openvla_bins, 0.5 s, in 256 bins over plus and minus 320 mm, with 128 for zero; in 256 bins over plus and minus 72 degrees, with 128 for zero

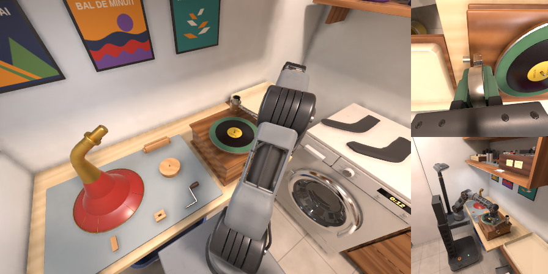R 297 -100 746, -8 68 73, -73 46 -51, 16. Base. Camera 714, 0 -69 -72

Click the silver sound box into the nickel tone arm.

127 130 129 131 130 126 0 128 128 128
